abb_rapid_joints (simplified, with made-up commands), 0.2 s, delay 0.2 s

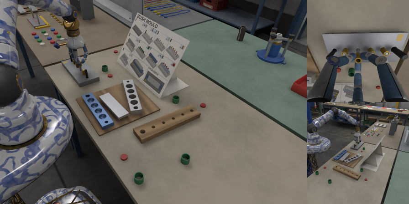R joints -60 58 -34 77 34 55 -29, 493 362 81, 1 0 -100, 67 74 0, 12, tips 0 -13 146, 13 7 147, -13 8 146. Torso joints 577. Base. Camera -30 -622 707, 58 50 -64, 68 -73 3
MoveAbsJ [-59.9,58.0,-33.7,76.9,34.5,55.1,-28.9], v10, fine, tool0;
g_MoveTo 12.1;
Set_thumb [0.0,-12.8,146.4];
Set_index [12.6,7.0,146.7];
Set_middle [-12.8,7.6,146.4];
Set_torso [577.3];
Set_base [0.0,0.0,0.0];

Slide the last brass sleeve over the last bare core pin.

MoveAbsJ [-59.1,60.1,-32.3,76.8,35.1,52.6,-29.3], v60, fine, tool0;
g_MoveTo 0.0;
Set_thumb [0.0,-1.3,140.6];
Set_index [-1.2,-1.0,138.5];
Set_middle [1.1,-0.1,138.5];
Set_base [0.1,0.1,0.0];
